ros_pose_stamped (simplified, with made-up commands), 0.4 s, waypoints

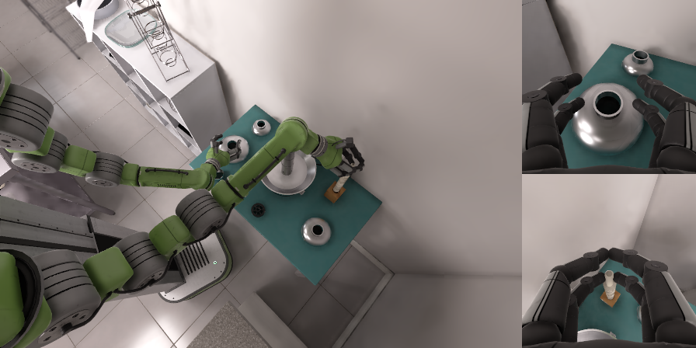R 799 -186 335, 66 -47 -58, -58 -81 0, 0, tips 19 -7 146, 18 7 146, -18 12 147, -18 -12 147. L 513 207 95, 66 60 -44, 67 -74 0, 68, tips 18 42 147, 18 -42 147, -18 -42 147, -18 42 147. Base. Camera 424 -336 1065, 14 34 -93, 88 -47 -4
right_pose: {position: {x: 0.7992, y: -0.1865, z: 0.3351}, orientation: {x: 0.846, y: -0.272, z: 0.437, w: 0.140}}
right_gripper: {position: 0.0000}
right_thumb: {thumb_x: 0.0185, thumb_y: -0.0066, thumb_z: 0.1460}
right_index: {index_x: 0.0184, index_y: 0.0066, index_z: 0.1458}
right_middle: {middle_x: -0.0184, middle_y: 0.0121, middle_z: 0.1467}
right_ring: {ring_x: -0.0184, ring_y: -0.0120, ring_z: 0.1469}
left_pose: {position: {x: 0.5133, y: 0.2073, z: 0.0949}, orientation: {x: -0.791, y: -0.307, z: -0.493, w: 0.191}}
left_gripper: {position: 0.0683}
left_thumb: {thumb_x: 0.0184, thumb_y: 0.0425, thumb_z: 0.1470}
left_index: {index_x: 0.0184, index_y: -0.0419, index_z: 0.1470}
left_middle: {middle_x: -0.0184, middle_y: -0.0418, middle_z: 0.1470}
left_ring: {ring_x: -0.0184, ring_y: 0.0419, ring_z: 0.1470}
base: {forward: 0.0000, left: 0.0000, turn_left: 0.000}

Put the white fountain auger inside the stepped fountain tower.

right_pose: {position: {x: 0.7669, y: -0.1484, z: 0.4699}, orientation: {x: 0.846, y: -0.272, z: 0.438, w: 0.140}}
right_thumb: {thumb_x: 0.0185, thumb_y: -0.0047, thumb_z: 0.1452}
right_index: {index_x: 0.0184, index_y: 0.0034, index_z: 0.1441}
right_middle: {middle_x: -0.0184, middle_y: 0.0064, middle_z: 0.1444}
right_ring: {ring_x: -0.0184, ring_y: -0.0059, ring_z: 0.1447}
left_pose: {position: {x: 0.5133, y: 0.2072, z: 0.0950}, orientation: {x: -0.791, y: -0.307, z: -0.493, w: 0.191}}
left_gripper: {position: 0.0685}
left_thumb: {thumb_x: 0.0184, thumb_y: 0.0423, thumb_z: 0.1470}
left_index: {index_x: 0.0184, index_y: -0.0422, index_z: 0.1470}
left_middle: {middle_x: -0.0184, middle_y: -0.0422, middle_z: 0.1470}
left_ring: {ring_x: -0.0184, ring_y: 0.0422, ring_z: 0.1470}
base: {forward: 0.0001, left: 0.0000, turn_left: -0.001}
